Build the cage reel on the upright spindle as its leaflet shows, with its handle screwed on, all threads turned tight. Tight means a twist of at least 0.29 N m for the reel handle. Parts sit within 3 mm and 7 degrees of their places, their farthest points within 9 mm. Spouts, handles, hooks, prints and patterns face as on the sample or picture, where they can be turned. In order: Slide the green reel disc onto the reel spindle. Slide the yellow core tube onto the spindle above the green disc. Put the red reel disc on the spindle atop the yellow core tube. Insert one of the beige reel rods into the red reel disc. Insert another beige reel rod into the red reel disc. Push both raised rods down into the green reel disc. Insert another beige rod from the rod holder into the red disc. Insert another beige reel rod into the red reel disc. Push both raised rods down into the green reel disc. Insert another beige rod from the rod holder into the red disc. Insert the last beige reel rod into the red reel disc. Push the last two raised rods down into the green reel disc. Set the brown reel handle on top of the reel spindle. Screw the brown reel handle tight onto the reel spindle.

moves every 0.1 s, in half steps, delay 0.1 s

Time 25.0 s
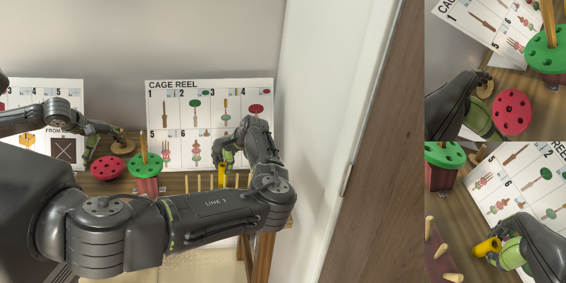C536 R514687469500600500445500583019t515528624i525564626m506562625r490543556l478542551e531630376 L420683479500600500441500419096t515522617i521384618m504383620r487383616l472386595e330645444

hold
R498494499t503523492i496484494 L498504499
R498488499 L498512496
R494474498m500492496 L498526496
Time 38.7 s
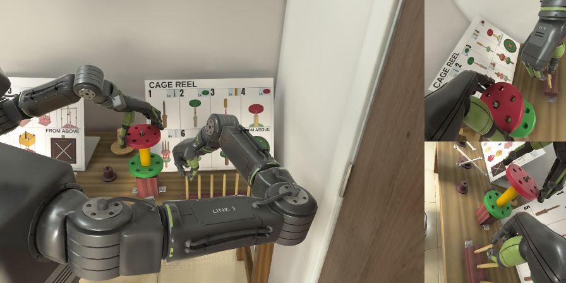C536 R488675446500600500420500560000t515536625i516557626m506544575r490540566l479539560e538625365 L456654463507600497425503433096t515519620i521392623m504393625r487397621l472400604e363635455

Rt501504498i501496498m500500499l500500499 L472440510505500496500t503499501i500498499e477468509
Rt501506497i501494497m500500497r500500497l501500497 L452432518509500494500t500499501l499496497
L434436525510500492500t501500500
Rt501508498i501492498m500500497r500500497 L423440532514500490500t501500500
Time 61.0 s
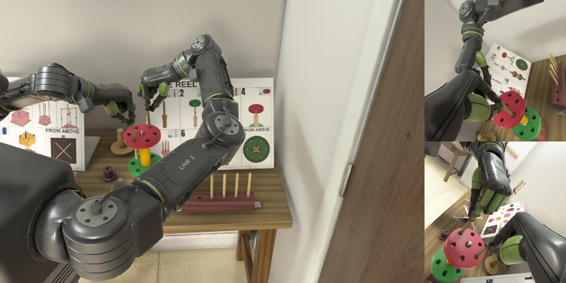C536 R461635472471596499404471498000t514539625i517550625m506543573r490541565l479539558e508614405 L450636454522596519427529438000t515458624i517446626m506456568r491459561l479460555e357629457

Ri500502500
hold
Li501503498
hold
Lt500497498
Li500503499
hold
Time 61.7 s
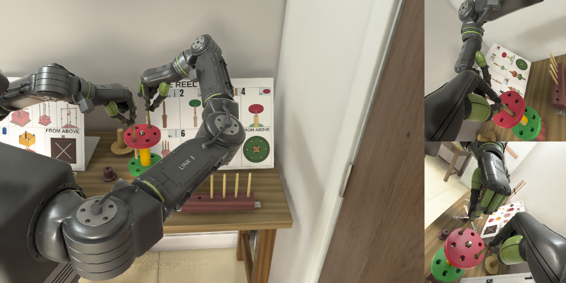C536 R461636472471596499404471498000t514539625i517550625m506543573r490541565l479539558e508614405 L450636454522596519427529438000t515458624i517446625m506456568r491459561l479460555e357629457

hold
hold
Rt500503498
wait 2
Rt501505498i501500499m500500499r500500499l500500499
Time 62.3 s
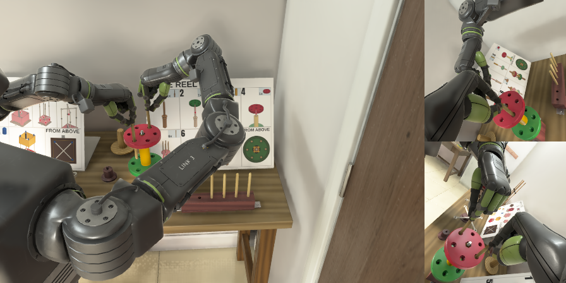C536 R461636472471596499404471498000t514539624i517550625m506543573r490541565l479539558e508614405 L450636454522596519427529438000t515458623i517446625m506456568r491459561l479460555e357629457

Rt501506498i501499499m500500498r500500497l500500498
R500504500t501506499m500500497 L500504500
R500508500r499500497l500500498 L500508500
R498514499m500500498 L498516499500500500500
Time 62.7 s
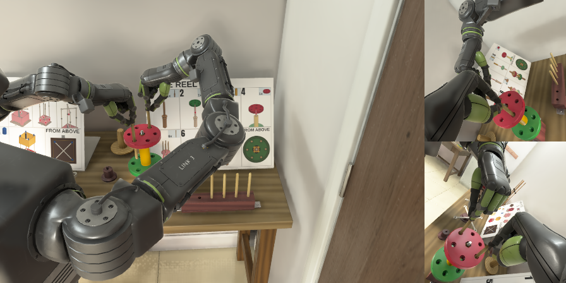C536 R461636472471596499404471498000t514539624i518549625m506543571r490541563l479540557e507614405 L450636454522596519427529438000t515458623i517446625m506456568r491459561l479460555e357629457

R498520499t500504498i499502500 L498522499
R500522500m500501500r500500501 L498526499
R500524500i500502500m500500501l500500501 L498528499
R498524499t501505499i501501500 L498528499
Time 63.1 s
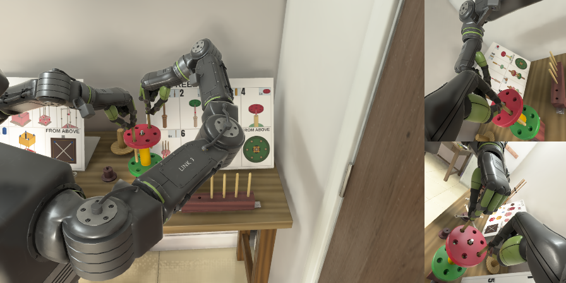C536 R461639472471596499404471498000t514539624i518549625m506544569r490541561l479540556e507616405 L450640454523595520428530438000t515458623i517446625m506456568r491459561l479460555e356631456

R498522499t501505499m500500499r500500499l501500500 L500526500
R499518497i500501500 L498520499
R499512497r500501499l501500499 L498514499
R501508498t500504498
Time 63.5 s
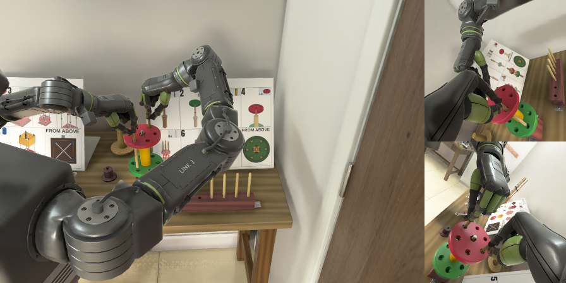C536 R461643472471596499404471498000t514539624i519549625m506544569r490541562l479540556e508618405 L450644454523595519428530438000t515458623i517446625m506456568r491459561l479460555e354634455

L499506497
hold
hold
R497502498r500500499
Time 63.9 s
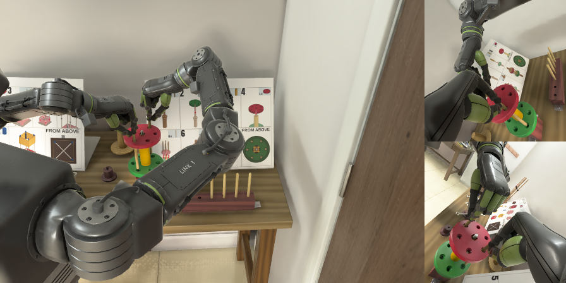C536 R461644472471596499404471498000t514538623i518549625m506544568r490541561l479540556e508619405 L450645454523595520428530438000t515458623i517446625m506456568r491459561l479460555e354635455

hold
Ri500502500 L499504497t501496499
R498502499i500502500 L499506497
Ri500502500
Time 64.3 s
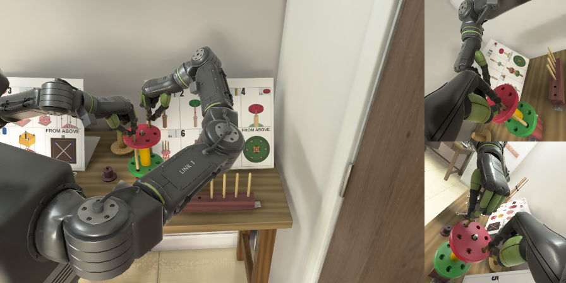C536 R461644472471596499404471498000t514538623i518549625m506544568r490541561l479540555e508619405 L450645454523595520428530438000t515458623i517446625m506456568r491459561l479460555e354635455

R497504498i500502500 L499506497
Ri500502500
Ri500502500 Lt500497499
Ri500502500 L500504500
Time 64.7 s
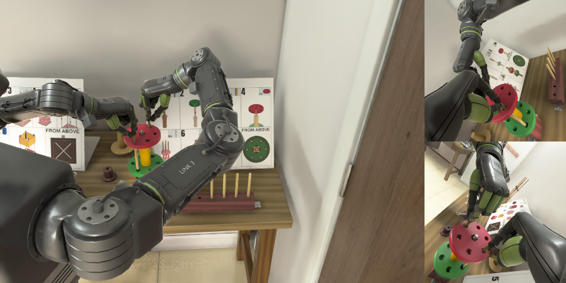C536 R461644472471596499404471498000t514538623i518549625m506544568r490541561l479540555e507619405 L450646454523595520428530438000t515458623i517446625m506456568r491459561l479460555e354635455

Ri500502500
Ri500502500
Ri500502500
Ri500502500
Ri500502500
R500502500 L499502497
Rt500504499
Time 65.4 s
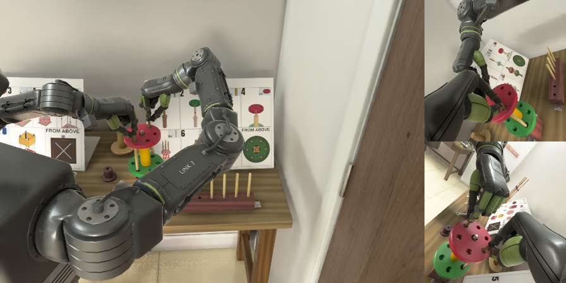C536 R461644472471596499404471498000t514538623i518549625m506544568r490541561l479540555e507619405 L450646454523595519428530438000t515458623i517446625m506456568r491459561l479460555e354635455

Ri500502500
hold
L497502498
hold
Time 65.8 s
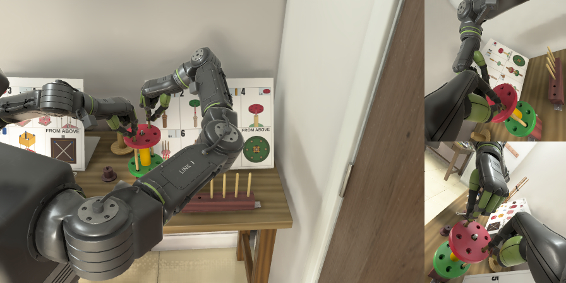C536 R461644472471596499404471498000t514538624i519549625m506544568r490541561l479540555e507619405 L450646454523595519428530438000t515458623i517446625m506456568r491459561l479460555e354635455

L499502497
hold
Ri500503500
Ri500503500
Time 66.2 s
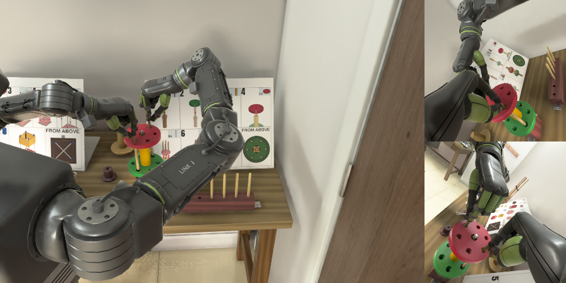C536 R461644472471596499404471498000t514539624i519549625m506544568r490541561l479540555e507619405 L450646454522595519428530438000t515458623i517446625m506456568r491459561l479460555e354635455

Ri500503500
Rt500503498i500502500
Ri500502500
Ri500502500
R499502497i500502500 L498504499
R499504497i500502500
R498506499 L500506500
R500506500 L500506500
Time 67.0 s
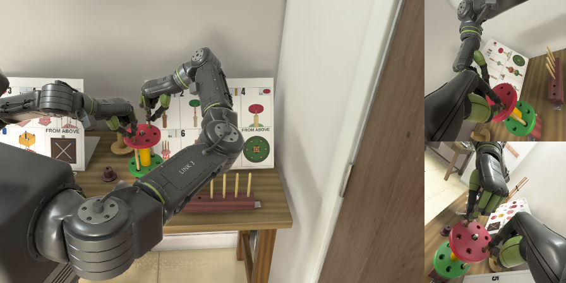C536 R461645472471596499404471498000t514538623i519549625m506544568r490541561l479540555e507619405 L450646454523595519428530438000t515458623i517446625m506456568r491459561l479460555e354636454

R500508500t500504499 L498508499
R499508497 L499508497
R499508497i500502500 L499508497
R499508497 L498508499
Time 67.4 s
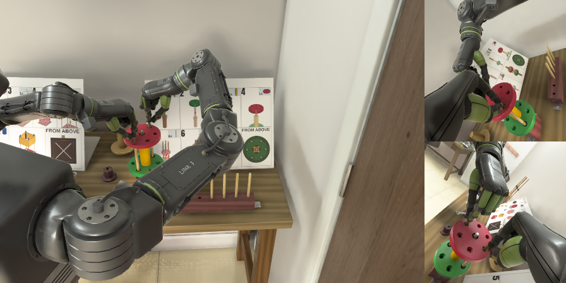C536 R461646472471596499404471498000t514538623i519549625m506544568r490541561l479540555e507620405 L450647454523595520428530438000t515458623i517446625m506456568r491459561l479460555e354636454

R498510499i500502500 L500512500
R498512499i500502500 L500514500
R499510497i500502500 L498512499
R499508497i500502500 L498508499
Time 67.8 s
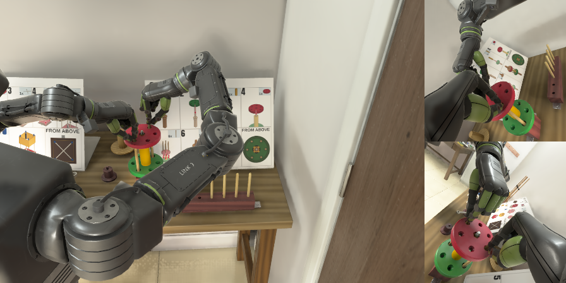C536 R461648472471596499404471498000t514538623i519549625m506544568r490541561l479540555e507621405 L450649454523595520428530438000t515458623i517446625m506456568r491459561l479460555e353637454

Ri500502500
Ri500502500
Ri500502500
Ri500502500
Ri500502500
R501498498i500502500 L499502497
R501492498 L498496499t500498499
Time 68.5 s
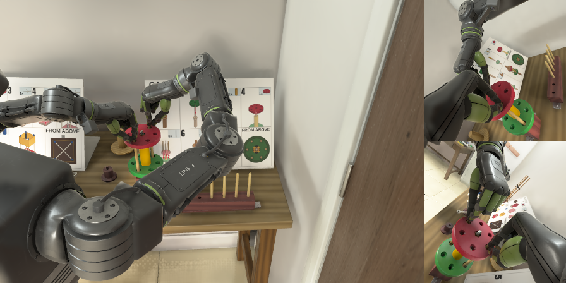C536 R461648472471596499404471498000t514538623i519549625m506544568r490541561l479540555e507621405 L450649454523595520428530438000t515458623i517446625m506456568r491459561l479460555e353638454

R502482497500502500500t501500500i500506501m500500501r500500501l500500501 L498486499499502502500t500502500i500499500m500500502r499500501l500500501
R508474491501504498500t500492501i499513502m500500504r500499503l500500502e516484491 L496476502500504500500t500508500i499493500r499500502l500501502
R526476479501512496500t500488501i498519502m500500505r500498504e539488471 L490470508500512500500t500512501i499490501m500499504r500501505l500502503
R544484467500520493500i497518501m500500505l500500502e556496456 L482470512500520500500i499490501m500499503l500502503
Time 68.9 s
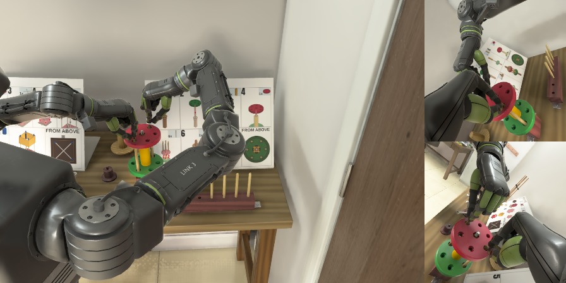C536 R462645472471596500404471499000t514537623i519552626m506544570r490541562l479540556e509619404 L449647454523596519427529439000t515460623i517445625m506456569r490459562l479460556e353636454

R559494460498528492500t501495500i498509499r500500502l500500502e567504437 L476472518500526500500m500500502r500500502l500500502
R565502457498532489500i499502498m500500501e566504431 L471474521500532500500t500502500m500500502r500500501
R565512457498532489500t501501500r500501501e560502430 L469474525500534500500
R561520460498532489500i499499500l500500501 L470474526500534500500m500500501
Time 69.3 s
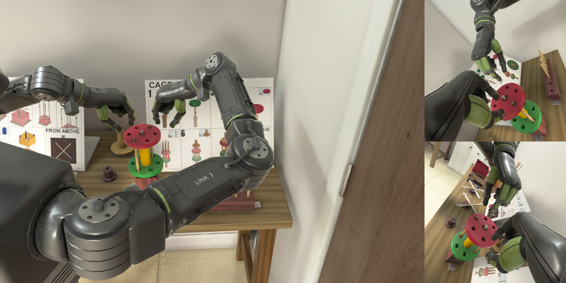C536 R474644465479598504404478518013t514527624i516567626m506544575r490540565l478539559e523619391 L444641458525596514416529454009t515470624i516435626m506456573r490460565l478461559e342632453

R560528461495534489500t500502500 L470476526500534500500t500499500m500501501
R559536463495534489500 L469476525500534500500
R555546465495532489500 L469476525500534500500
R551550467494532491500 L470476526500534500500
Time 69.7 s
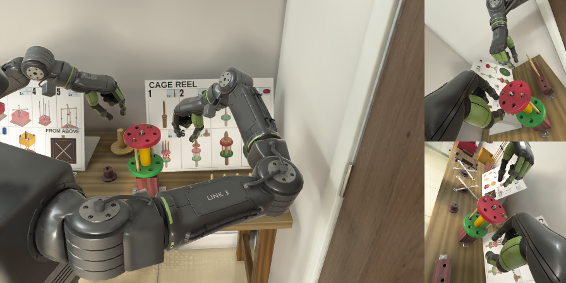C536 R489651456488599506411487543011t515529624i515566626m506544574r490540566l478539559e534620375 L438636464528596507407529477009t515469624i516435626m506456574r490460566l478461559e333628451

R547552469492532490500t500501501 L470476526500534500500
R546554471492530490500 L469476525500534500500
R539546475496526492500e513498460 L470476523500536500500
R531534480496520495500 L471476524500536500500
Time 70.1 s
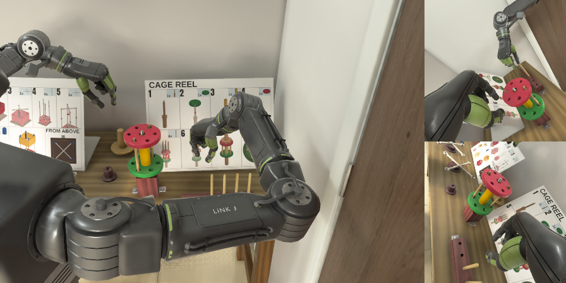C536 R500663450497600502423496564010t515530624i515566626m506544574r490540566l478539560e539622363 L431631470530596500404530501008t515469624i516435626m506457574r490460566l478461559e331627451

R521520487498514496500 L470476526502534501500
R510514492497508498500 L470476526502534501500
R503506495 L471476524499532502500
L473476522500530500500
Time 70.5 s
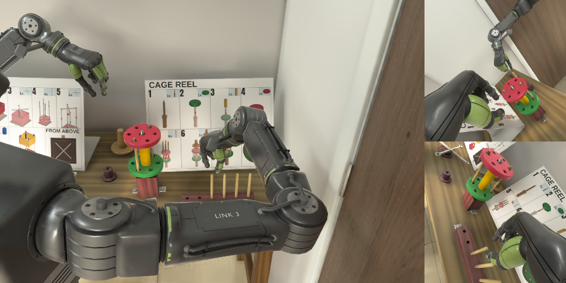C536 R506669447499600500431500572010t515530625i515566626m506544574r490540566l478539560e540622358 L425626475529596492408530526008t515469624i516435626m506457574r490460566l478461559e336624453

L476480518500526500500
L481484514502522501500
L487490508502514501500
L492494504500508500500
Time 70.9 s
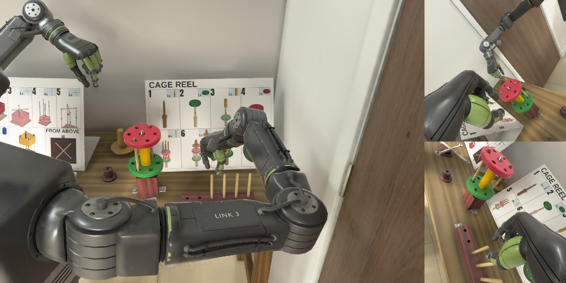C536 R506669447500600500431500572010t515530625i515566626m506544574r490540566l478539560e540622358 L420622480527595487415530544008t515469624i516435626m506457574r490460566l478461559e343621456

hold
hold
hold
hold
hold
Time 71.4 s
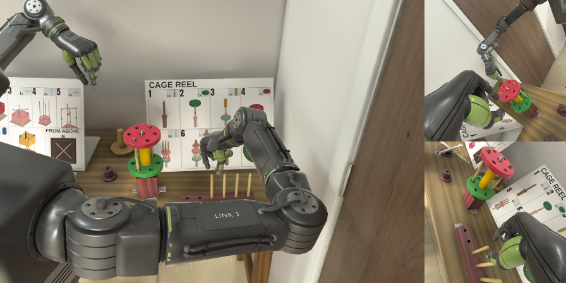C536 R506669447500600500431500572010t515530625i515566626m506544574r490540566l478539560e540622358 L419621480526595486417530547008t515469624i516435626m506457574r490460566l478461559e344620456

R497496501
hold
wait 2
R498504499
R498512499
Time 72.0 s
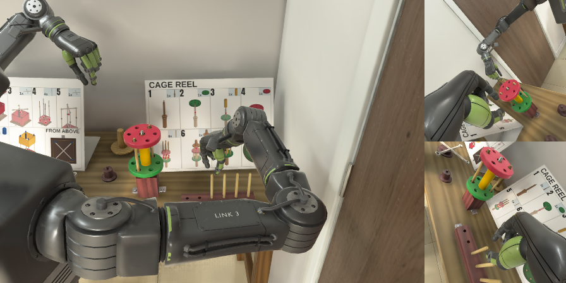C536 R506669447500600500431500572010t515530625i515566626m506544574r490540566l478539560e540622358 L419621480526595486417530547008t515469624i516435626m506457574r490460566l478461559e344620456

R498520499
R498522499t500506500i500494500
R498518499
R498512499t500506500i501494500
